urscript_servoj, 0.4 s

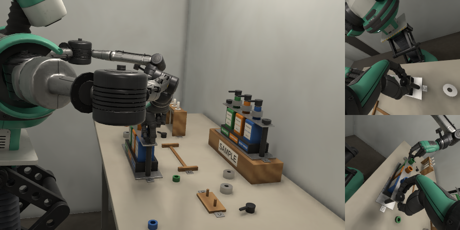R joints 106 72 -102 126 106 -52 -28, 400 -142 936, 1 0 -100, 26 97 0, 29, tips 9 24 124, 26 66 125, 7 71 125, -10 42 56, -22 42 51. L joints 98 33 -93 77 124 -103 -112, 462 126 934, -1 1 -100, 94 35 0, 26, tips 22 -27 124, 25 -65 125, 7 -70 125, -10 -43 56, -22 -41 51. Torso joints 230. Base. Camera -45 -1045 1293, 48 83 -27, 87 -49 6
servoj([1.8521, 1.2625, -1.7717, 2.1930, 1.8513, -0.9014, -0.4970]) # right
rq_move(178) # right
set_thumb([0.009, 0.024, 0.124]) # right
set_index([0.026, 0.066, 0.125]) # right
set_middle([0.007, 0.071, 0.125]) # right
set_ring([-0.010, 0.042, 0.056]) # right
set_little([-0.022, 0.042, 0.051]) # right
servoj([1.7098, 0.5742, -1.6195, 1.3511, 2.1707, -1.7951, -1.9485]) # left
rq_move(186) # left
set_thumb([0.022, -0.027, 0.124]) # left
set_index([0.025, -0.065, 0.125]) # left
set_middle([0.007, -0.070, 0.125]) # left
set_ring([-0.010, -0.043, 0.056]) # left
set_little([-0.022, -0.041, 0.051]) # left
set_torso([0.230])
set_base([0.000, 0.000, 0.0000])

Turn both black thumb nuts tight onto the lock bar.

servoj([1.9254, 1.3351, -1.7031, 2.1805, 1.8900, -0.9979, -0.4065]) # right
rq_move(136) # right
set_thumb([0.015, 0.017, 0.125]) # right
set_index([0.024, 0.076, 0.126]) # right
set_middle([0.007, 0.076, 0.125]) # right
set_ring([-0.010, 0.041, 0.061]) # right
set_little([-0.020, 0.038, 0.057]) # right
servoj([1.6960, 0.7965, -1.5990, 1.5684, 2.1897, -1.4329, -1.4396]) # left
rq_move(151) # left
set_thumb([0.015, -0.020, 0.125]) # left
set_index([0.024, -0.074, 0.125]) # left
set_middle([0.007, -0.073, 0.125]) # left
set_ring([-0.010, -0.039, 0.064]) # left
set_little([-0.022, -0.040, 0.057]) # left
set_base([0.000, 0.000, 0.0002])
